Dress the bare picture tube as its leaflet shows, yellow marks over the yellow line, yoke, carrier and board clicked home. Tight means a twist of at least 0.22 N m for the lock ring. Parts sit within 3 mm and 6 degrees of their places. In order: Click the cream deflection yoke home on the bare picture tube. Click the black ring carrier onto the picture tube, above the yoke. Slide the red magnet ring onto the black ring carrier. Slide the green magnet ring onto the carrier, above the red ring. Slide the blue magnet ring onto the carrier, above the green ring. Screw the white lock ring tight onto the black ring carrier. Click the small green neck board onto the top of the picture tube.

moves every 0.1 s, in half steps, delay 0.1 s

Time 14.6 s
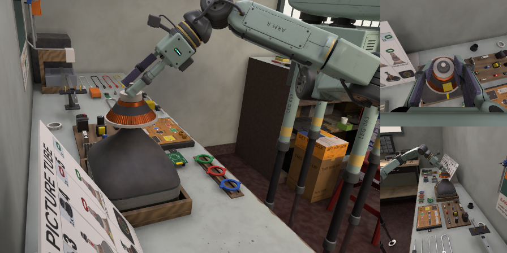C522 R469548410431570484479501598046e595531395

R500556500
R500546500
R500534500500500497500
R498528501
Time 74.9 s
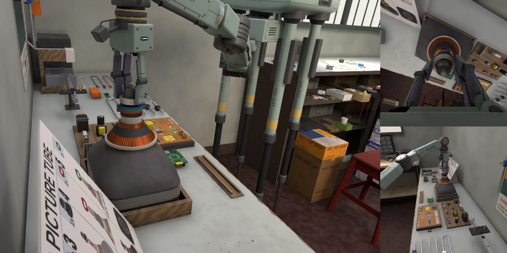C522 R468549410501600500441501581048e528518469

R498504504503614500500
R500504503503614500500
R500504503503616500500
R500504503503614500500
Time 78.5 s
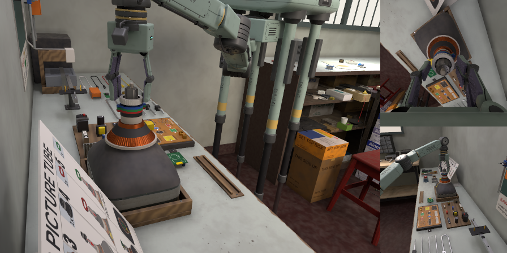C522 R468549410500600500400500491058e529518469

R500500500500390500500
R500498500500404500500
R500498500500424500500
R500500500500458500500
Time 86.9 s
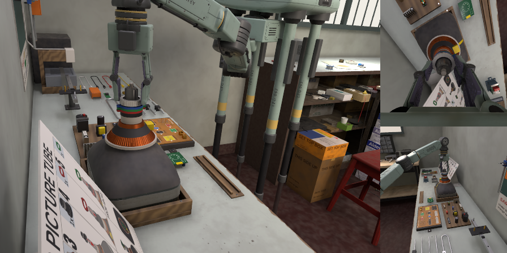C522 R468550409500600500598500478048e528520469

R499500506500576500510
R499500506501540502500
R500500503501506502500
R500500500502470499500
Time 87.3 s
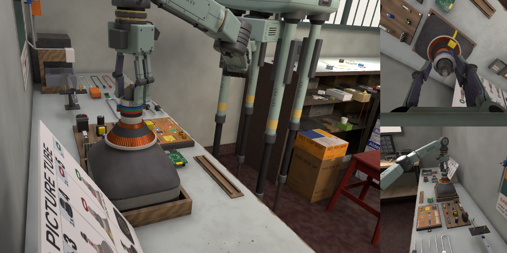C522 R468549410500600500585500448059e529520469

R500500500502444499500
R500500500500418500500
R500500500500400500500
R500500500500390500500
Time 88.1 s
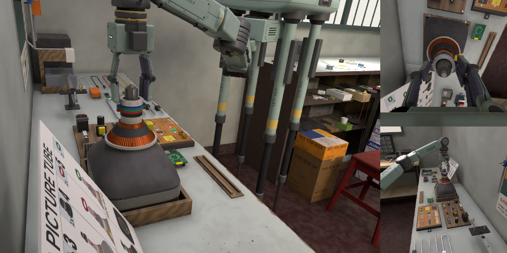C522 R467550410500600501578500563059e528520469

R500500500499390498500
R498498501500390500500
R498498501500388500500
R502500499500390500500
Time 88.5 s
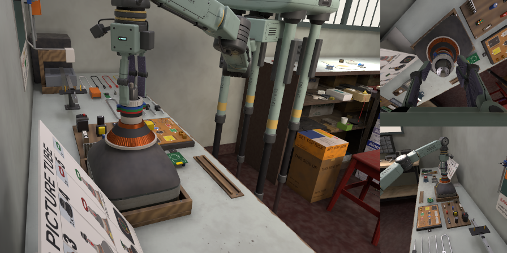C522 R467549410500600500510500600059e528519469

R500502500500390500500
R500502500500388500500
R500500500500390500500
R500500500500390500500e500504497
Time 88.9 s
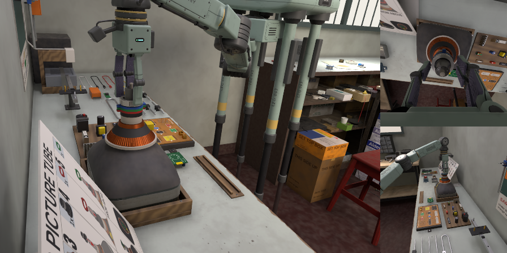C522 R468550410500600500429500571059e529518469

R500500500500388500500
R500500500500388500500
R502500499499388498500
R500500500500390500500
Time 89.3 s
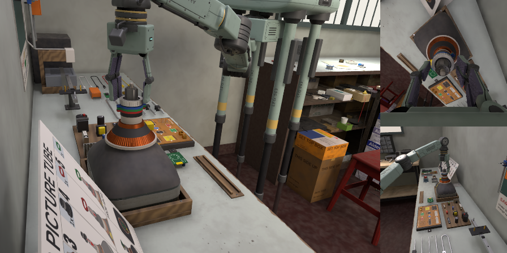C522 R468549410500600500400500499059e529518469

R498500501500388500500
R500500500500388500500
R500500500500388500500
R500500500500388500500
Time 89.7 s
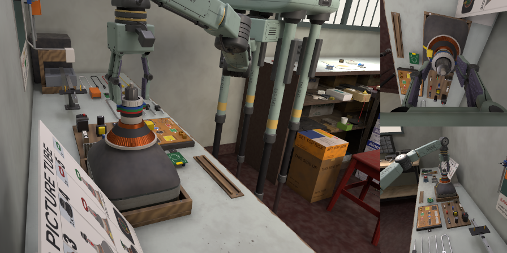C522 R468550410500600500431500428059e529518469

R500498500500390500500
R500498500500388500500
R500500500500392500500
R500500500500406500500
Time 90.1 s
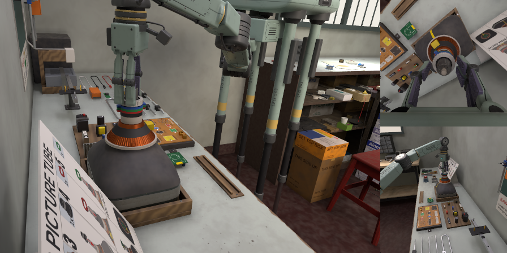C522 R468549410500600500502500400059e529517470

R500500500500428500500
R500500500500458500500
R500502500500484500500
hold
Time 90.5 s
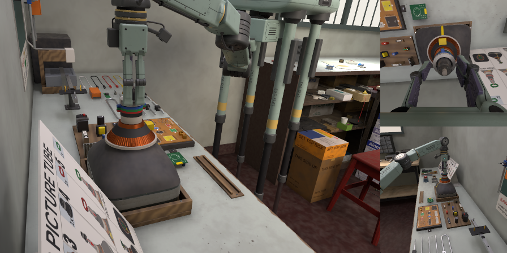C522 R468549410500600500535500406059e529516470

hold
R500500500500528500481
R500500500500556500500
R500500500500584500500
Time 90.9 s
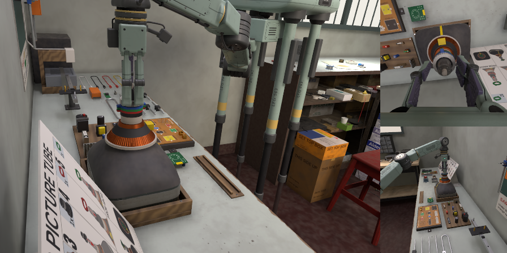C522 R467549410500600500518500402052e529517470

R500500500500602500500
R498500501502612499500
R498500501503612500500
R498500501501614502500
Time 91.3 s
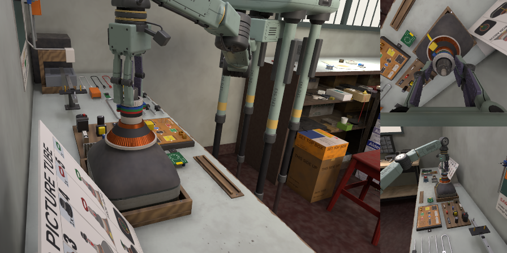C522 R468550410501600500446501416048e528517470

R498500501501614502500
R498500501500614500500
R498500501500614500500
R498500501501614502500
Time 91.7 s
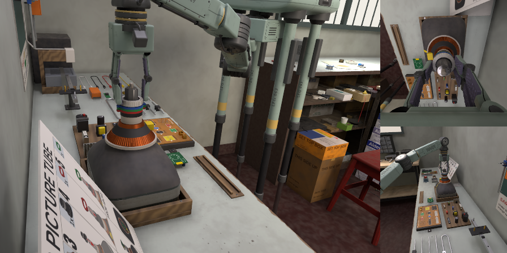C522 R468550410501600500402501481048e528518469

R498500501501612502500
R498500501501612502500
R497500502501612502500
R497500502501614502500
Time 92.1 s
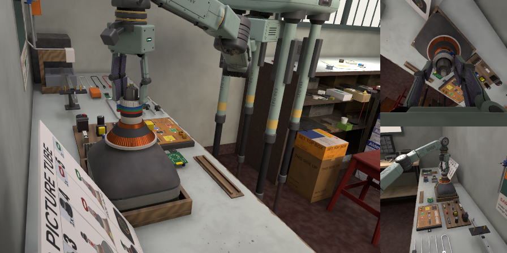C522 R468550410501600500418501557048e528519469

R497500502501612502500
R497500502501612502500
R497500502501612502500
R497500502501616502500
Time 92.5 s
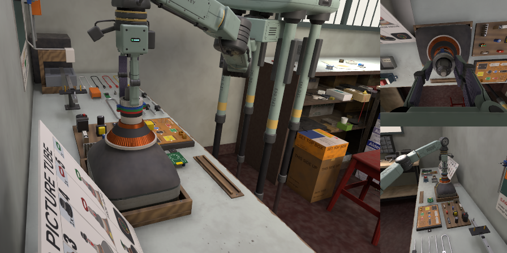C522 R468550410501600500484500599048e529519469

R497500502501614502500
R497500502503614500500
R498500504503608500500
R498500504501596502500
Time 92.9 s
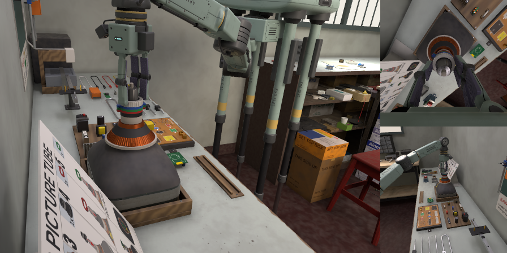C522 R468550410501600500559500581048e529520469

R498500504501578502500
R498506504503562500500
R498512504503548500500
R498518504503542500500
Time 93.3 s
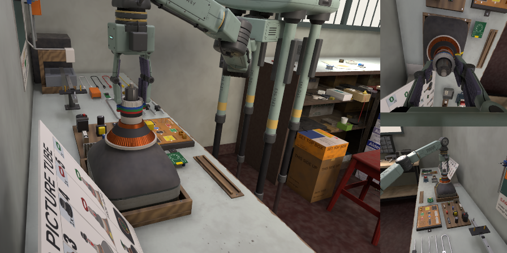C522 R468550410500600500589500546048e529520468

R498524504502542499500
R498524504502542499500
R500524503503540498500
R500524503504526499500
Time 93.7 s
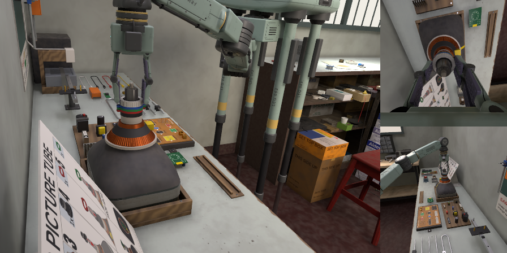C522 R468550410500600499598501518048e530521468

hold
hold
R498524504503516498500
R500524503503532498500
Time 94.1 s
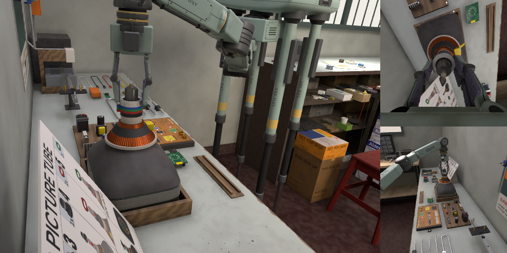C522 R468550410499600498600501510048e530521468

R500524503505540497500
R500524503505538497500
R500524503503524498500
R500522503503510498500
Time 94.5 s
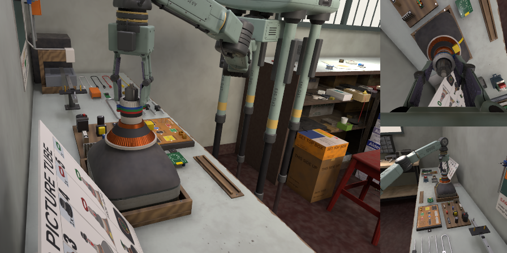C522 R468550410499600499599501485048e530521468

hold
hold
R500522503503516498500
R500522503503534498500
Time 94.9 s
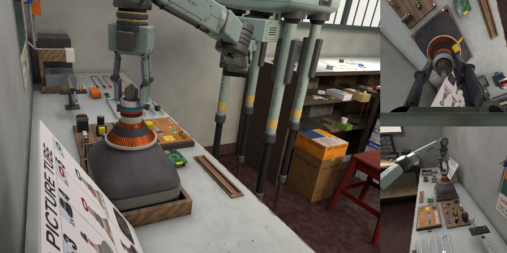C522 R468550410499600499598501481048e530521468

R498522501503542498500
R498522501503538498500
R498522501503526498500
hold
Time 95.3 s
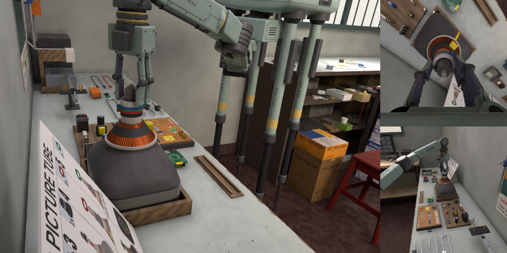C522 R468550410500600499590500457048e529521468

hold
hold
R498522501502510499500
R498522501502518499500
R498522501503516500500
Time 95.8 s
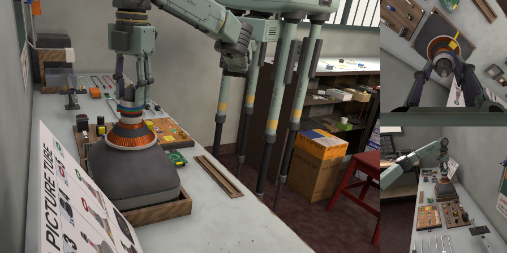C522 R468550410500600499588499453048e530521468

hold
hold
R498510501504500499500
R498498501
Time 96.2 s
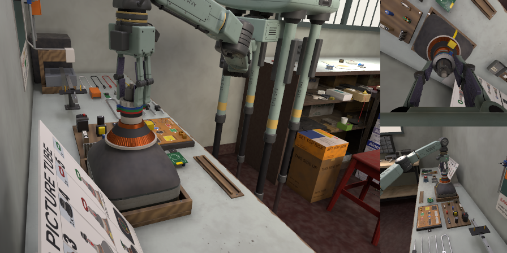C522 R468550410500600499586499449048e529521468

R498496501
hold
hold
R498498501500500500514
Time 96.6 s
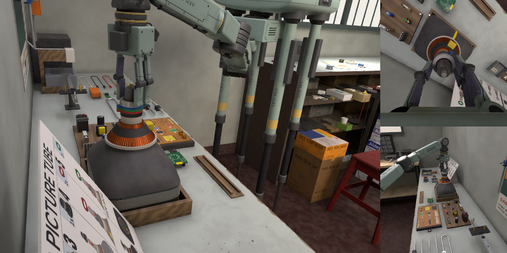C522 R468550410501600500586500449048e528521468

hold
hold
hold
hold
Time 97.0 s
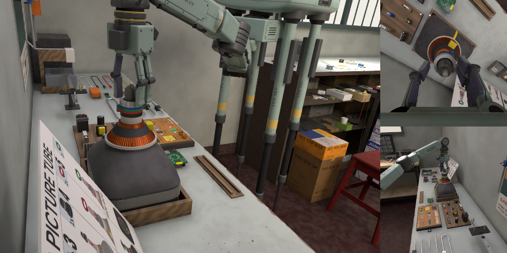C522 R467550410501600500586500449062e528521469

hold
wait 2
R500478500500500500528
R501452502498498501500
R503426508500494503500
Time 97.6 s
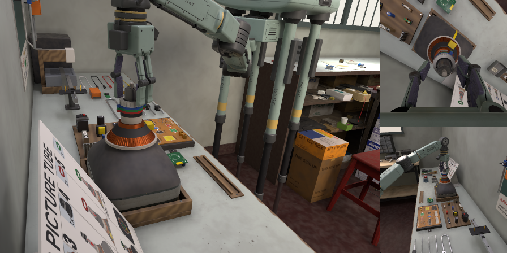C522 R468549410501600501586500449063e527520469

R509420513498486504500
R516442523497472507500
R523472533497460509500
R530500540498448514500
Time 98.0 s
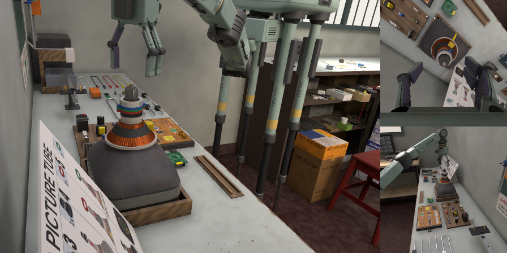C522 R469534413497600499591502459090e527513472

R532526546501438519500
R536544551502430523500
R536562555504422527500
R537576557507416531500
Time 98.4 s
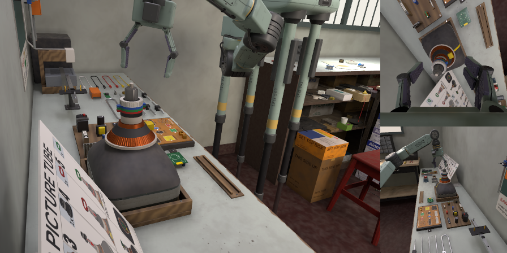C522 R476539423485599493599515506090e561518468

R536588555512416535500
R534594552515418536500
R533600550518420536500
R532602549519424538500e608584532
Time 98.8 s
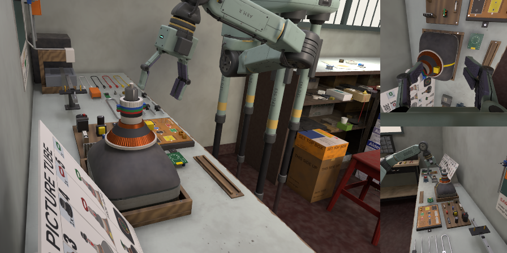C522 R484557434468594485572534561090e587530472

R529600545523428540500e597590537
R527602542526430540500
R527606542531426541500
R526604540535426544500
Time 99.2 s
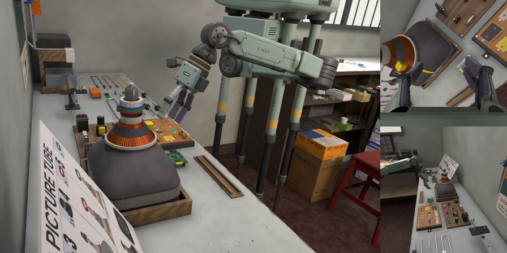C522 R490578443452585478520535592090e606549481

R521590534539430541500
R517580527537436540500
R511558519529452531500
R506536513519470521500
